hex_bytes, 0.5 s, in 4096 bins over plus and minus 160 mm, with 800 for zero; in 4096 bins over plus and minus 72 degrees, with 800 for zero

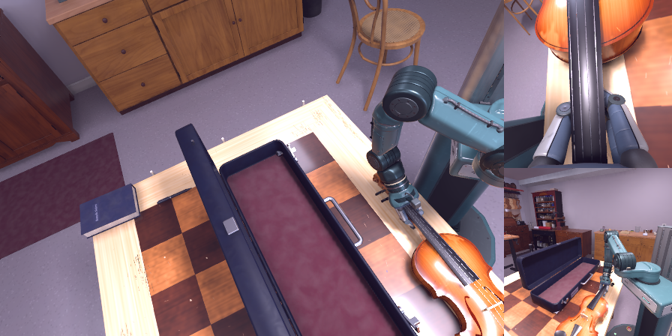R 311 900 378, 38 71 -60, -91 18 -37, 0, tips 0 13 114, 10 -6 118, -10 -8 117. Camera 1694, -15 81 57, 98 18 0

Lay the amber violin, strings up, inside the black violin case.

A0B7AD6C37BF7D682EFFF800800800800800800800800800
